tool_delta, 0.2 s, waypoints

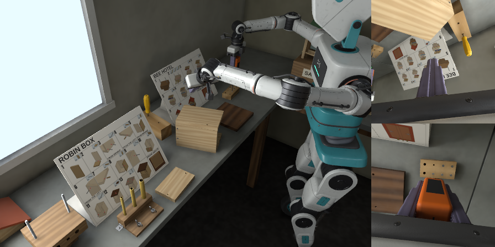R 274 815 1562, 0 100 0, 61 0 80, 42. L 20 671 1123, -26 71 65, -93 0 -38, 0. Base. Camera 985, -1 61 79, 100 1 0

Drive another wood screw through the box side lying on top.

R500500502500500500490 L500500500 B500500500
